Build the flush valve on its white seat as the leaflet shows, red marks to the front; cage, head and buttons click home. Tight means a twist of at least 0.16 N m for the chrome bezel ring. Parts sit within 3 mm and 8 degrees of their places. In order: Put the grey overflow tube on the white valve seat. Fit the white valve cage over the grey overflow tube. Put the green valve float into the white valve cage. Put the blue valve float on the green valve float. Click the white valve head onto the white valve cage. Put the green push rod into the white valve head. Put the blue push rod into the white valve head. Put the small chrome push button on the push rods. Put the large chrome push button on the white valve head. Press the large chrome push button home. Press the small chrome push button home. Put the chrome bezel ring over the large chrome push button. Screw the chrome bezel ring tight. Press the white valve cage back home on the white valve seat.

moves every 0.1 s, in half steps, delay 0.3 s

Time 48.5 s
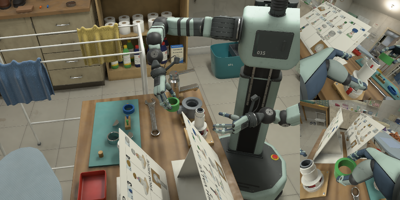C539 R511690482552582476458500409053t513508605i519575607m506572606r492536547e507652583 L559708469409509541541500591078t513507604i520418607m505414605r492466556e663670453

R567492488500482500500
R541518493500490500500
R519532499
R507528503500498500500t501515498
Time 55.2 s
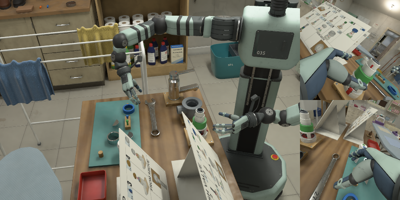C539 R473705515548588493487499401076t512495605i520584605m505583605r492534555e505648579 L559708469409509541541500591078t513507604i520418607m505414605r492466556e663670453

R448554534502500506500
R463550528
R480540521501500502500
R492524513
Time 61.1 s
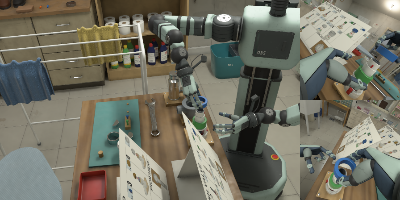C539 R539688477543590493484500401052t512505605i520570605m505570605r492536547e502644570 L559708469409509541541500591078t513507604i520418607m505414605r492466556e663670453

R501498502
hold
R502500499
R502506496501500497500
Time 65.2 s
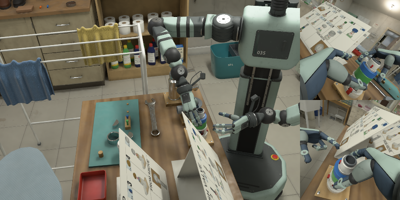C539 R539706475544589493484500401076t513495605i520584605m505583605r492534555e502647568 L559708469409509541541500591078t513507604i520418607m505414605r492466556e663670453

R472430505500508500500
R455424502499516498500
R444430500499526498500t500501500i500498500m500498500
R441460499501534497500i500499500m500499500
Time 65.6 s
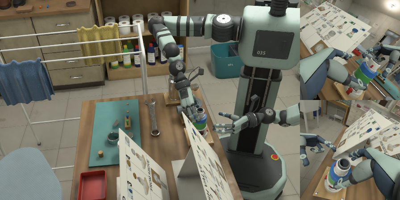C539 R536699476544589492482500402076t512495605i520584605m505583605r492534556e502646570 L559708469409509541541500591078t513507604i520418607m505414605r492466556e663670453

R444492497499538498500t500511501i500495501m500494500r500500499 L501500502
R446514496499540498500t500501500i500499500m500499500r499500500 L495506503
R446520496499540498500t500501500i500498500m500498500 L486512505
R448522495499540498500t500497499i500500499m500501500 L472518509
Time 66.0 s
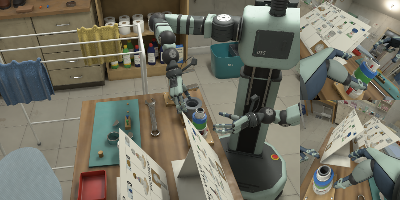C539 R525688475544588483463500407074t513496605i520582605m505582605r492534556e503644574 L559708469409509541541500591078t513507604i520418607m505414605r492466556e663670453

R448522495499540498500 L461522515
R448520495497540499500i500501500r501500500 L458522517
R449520497497538499500 L463516516t500496501m500501500
R449520497497540499500 L464508518t500493501i500499499m500505500
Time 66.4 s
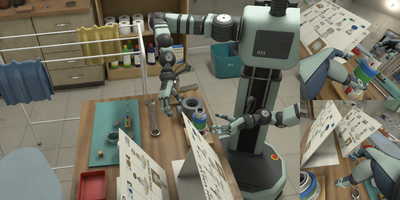C539 R513693474538588471438501421069t513499605i520580605m505580605r491534555e504644576 L554711470409509541541500591078t513507604i520418607m505414605r492466556e660672454

R451522495497540499500 L464504518t500494500i500499499
R449520494497540499500 L471502515t500496500i500499499m500505500
R449520494497540499500 L479502512t500497500i500497499m500505500
R449520494497540499500 L490498507t500495500i501497498m500505500
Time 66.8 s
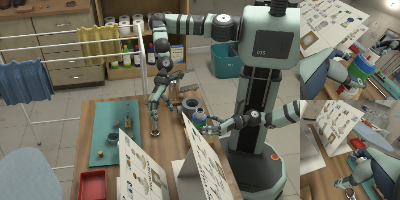C539 R501697472529587459419500442070t513498604i520581605m505580605r492534555e503644575 L545714474409509541541500591072t513502605i519419607m505417605r492466556e653676458

R451522495497540499500 L498498504i501492498m500505500
R451522495497540499500 Lt500496500m500505500
R448520495497540499500 Lt500496500m500505500
R448520495498540501500e492518457 Lt500496500m500505500
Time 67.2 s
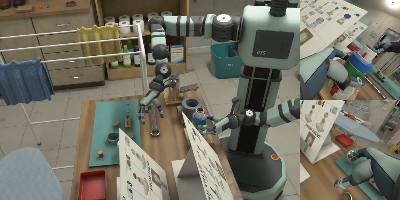C539 R490702470517586451405500467070t513498604i520581605m505580605r492534555e502646570 L542715475409509541541500591063t513497605i520421607m505423605r492466555e649677461

R449522494498540501500e495522450 Lt499500500m500501500
R451522495498540501500e498524448 Lt500485499i499507502m500507499r500499500
R449518494497540502500 Lt502470495i499515503m500514497r500500498
R455518495497536502500 Lt503460490i499521503m500520495r500500498
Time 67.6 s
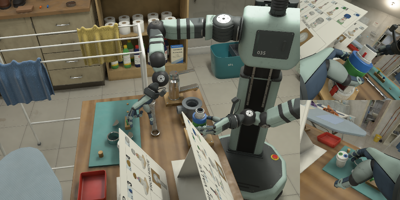C539 R478707469503585447400500496070t513498604i520581605m505580605r492534555e501648562 L542715475409509541541500591062t513495605i520413605m505427605r492466554e649677461

R462514495498530501500 Lr500500498
R473510497498522501500 Lt503460488i499512499m499523494r500500498
R483506497498514501500 Lr500500498
R493502500500508500500 Lr500500498
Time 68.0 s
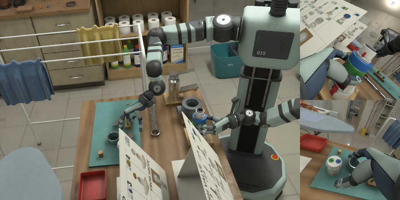C539 R467711467488584446403500522070t513498604i520581605m505580605r492534555e501652553 L542715476409509541541500591052t513492605i519426608m506428605r491465553e649677461

Lr500500498
hold
Lr500499498
R502500499
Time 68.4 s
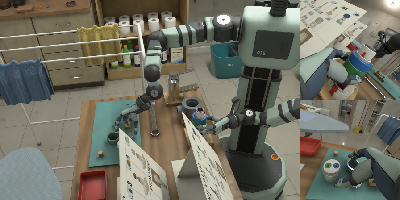C539 R463713467483583448405500532070t513498604i520581605m505580605r492534555e501654547 L542715476409509541541500591052t513491605i519427607m505428605r491464551e648677461

R501506494
R498516487500498500500
R494532477
R491546470
R493552469
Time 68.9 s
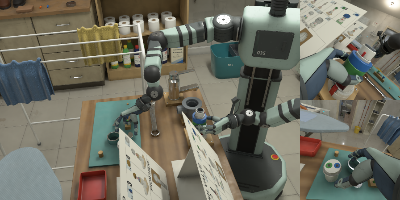C539 R463714466483583448405500531070t513498604i520581605m505580605r492534555e501654547 L542715476409509541541500591052t513491605i519426607m505428605r491463549e648678461

R493548469t500502500i500498500m500498500
R494534477t500505500i500495500m500495500
R498522487t500505500i500495500m500495500
R499508496t500505500i500495500m500495500
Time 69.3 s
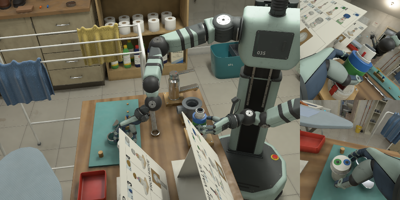C539 R461723460483584448405500531070t513498604i520581605m505580605r492534555e502657541 L542715476409509541541500591052t513491605i519427607m505428605r491463549e648678461

R502502499498500501500t500505500i500495500m500495500
Rt500505500i500495500m500495500
Rt500505500i500495500m500495500
Rt500505500i500495500m500495500
